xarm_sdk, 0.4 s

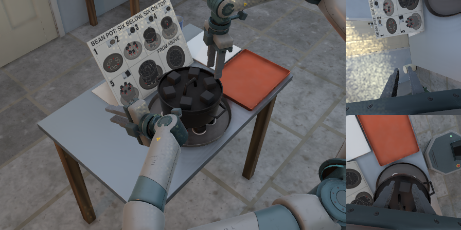R 618 -60 200, 0 0 -100, -87 50 -1, 54. L 703 332 227, 91 0 -41, -41 0 -91, 28. Base. Camera 72 769 1040, 45 -50 -74, -75 -67 0
right.set_servo_cartesian([617.7, -59.8, 200.4, -179.7, 0.0, -120.0])
right.set_gripper_position(357)
left.set_servo_cartesian([702.9, 332.1, 227.5, -114.0, -0.1, -90.2])
left.set_gripper_position(184)
base.move(0.0, 0.0, 0.0)

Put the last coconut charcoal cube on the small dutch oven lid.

right.set_servo_cartesian([614.5, -154.5, 225.7, -179.8, -0.1, -120.0])
left.set_servo_cartesian([703.0, 331.4, 227.5, -114.0, 0.1, -90.2])
base.move(-0.1, 0.0, 0.0)
